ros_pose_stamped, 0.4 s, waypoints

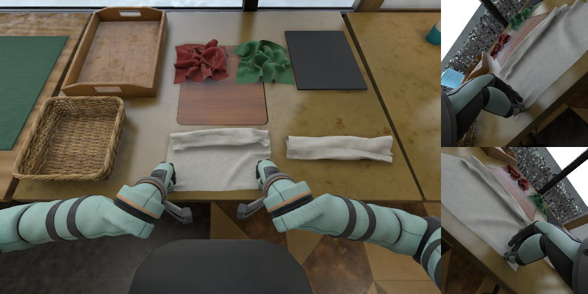R 339 -103 13, 2 0 -100, 100 1 2, 10, tips 13 28 105, 18 52 105, 3 48 105. L 332 125 13, 3 1 -100, -100 0 -3, 3, tips 12 -29 105, 18 -45 106, 3 -45 106. Base. Head 0 52. Camera 159 0 544, 47 0 -89, 0 -100 0
right_pose: {position: {x: 0.3386, y: -0.1030, z: 0.0130}, orientation: {x: 0.705, y: 0.709, z: 0.008, w: 0.009}}
right_gripper: {position: 0.0095}
right_thumb: {thumb_x: 0.0125, thumb_y: 0.0280, thumb_z: 0.1047}
right_index: {index_x: 0.0176, index_y: 0.0523, index_z: 0.1049}
right_middle: {middle_x: 0.0035, middle_y: 0.0478, middle_z: 0.1053}
left_pose: {position: {x: 0.3317, y: 0.1255, z: 0.0133}, orientation: {x: -0.707, y: 0.707, z: -0.007, w: 0.012}}
left_gripper: {position: 0.0030}
left_thumb: {thumb_x: 0.0122, thumb_y: -0.0291, thumb_z: 0.1049}
left_index: {index_x: 0.0178, index_y: -0.0447, index_z: 0.1061}
left_middle: {middle_x: 0.0034, middle_y: -0.0447, middle_z: 0.1060}
base: {forward: 0.0000, left: 0.0000, turn_left: 0.000}
head: {pan: 0.000, tilt: 0.899}

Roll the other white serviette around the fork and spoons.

right_pose: {position: {x: 0.3390, y: -0.1031, z: 0.0103}, orientation: {x: 0.705, y: 0.709, z: 0.010, w: 0.012}}
right_gripper: {position: 0.0000}
right_thumb: {thumb_x: 0.0124, thumb_y: 0.0357, thumb_z: 0.1047}
right_index: {index_x: 0.0176, index_y: 0.0472, index_z: 0.1054}
right_middle: {middle_x: 0.0035, middle_y: 0.0399, middle_z: 0.1054}
left_pose: {position: {x: 0.3322, y: 0.1257, z: 0.0109}, orientation: {x: -0.707, y: 0.707, z: -0.007, w: 0.013}}
left_gripper: {position: 0.0000}
left_thumb: {thumb_x: 0.0127, thumb_y: -0.0350, thumb_z: 0.1039}
left_index: {index_x: 0.0178, index_y: -0.0382, index_z: 0.1040}
left_middle: {middle_x: 0.0034, middle_y: -0.0381, middle_z: 0.1049}
base: {forward: 0.0000, left: 0.0007, turn_left: -0.001}
head: {pan: -0.001, tilt: 0.899}
